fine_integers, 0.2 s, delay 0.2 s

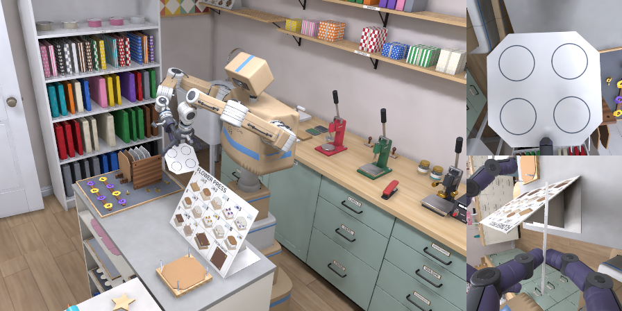R 393 -64 1147, 0 82 -57, 0 -57 -82, 0, tips 0 -7 145, 0 7 146. L 393 9 1143, 0 -26 -97, 100 0 0, 126, tips 0 93 134, 0 -92 135. Base. Camera 1018 1547 2031, -44 -76 -48, -88 48 5
39311,-6442,114715,-21823,45,-38,0,0,-709,14541,0,657,14588,39327,890,114284,20798,20835,-2740,12610,0,9251,13362,0,-9176,13532,0,0,0

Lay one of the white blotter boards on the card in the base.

39311,-6441,114719,-21819,42,-38,0,0,746,13832,0,-1534,13400,39294,-188,110618,20809,20689,-2853,12610,0,9206,13459,0,-9156,13469,0,2,2
